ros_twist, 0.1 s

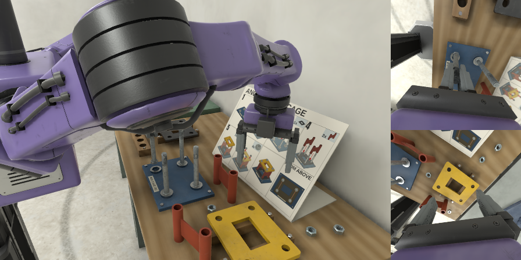R 500 -316 231, 0 0 -100, 64 -77 0, 94. L 368 87 156, 0 1 -100, 100 -10 0, 15. Base. Camera 145 -677 538, 41 80 -43, 89 -46 -1

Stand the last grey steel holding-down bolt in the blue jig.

right_twist: {linear: {x: 0.000, y: 0.000, z: 0.000}, angular: {x: 0.00, y: 0.00, z: 0.00}}
right_gripper: {position: 0.094}
left_twist: {linear: {x: 0.000, y: -0.009, z: -0.004}, angular: {x: 0.00, y: 0.00, z: 0.00}}
left_gripper: {position: 0.000}
cmd_vel: {linear: {x: 0.000, y: 0.000}, angular: {z: 0.00}}
